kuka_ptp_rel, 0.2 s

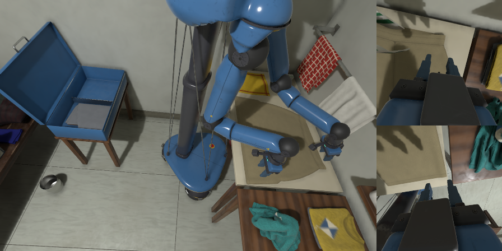R joints 10 -11 123 0 -112 -32, 351 -260 416, 0 0 -100, 39 -92 0, 40. L joints -30 33 62 -19 -81 53, 635 -23 418, 37 16 -92, 38 -92 0, 40. Torso joints 755. Base. Camera 101 -748 1215, -17 56 -81, 90 42 10

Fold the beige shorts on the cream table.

R: PTP_REL {A1 -0.04, A2 -0.01, A3 0.13, A4 -0.01, A5 -0.09, A6 0.03}
L: PTP_REL {A1 0.02, A2 -0.04, A3 0.17, A4 0.01, A5 -0.09, A6 -0.06}
SET_torso({t1 -18.4})
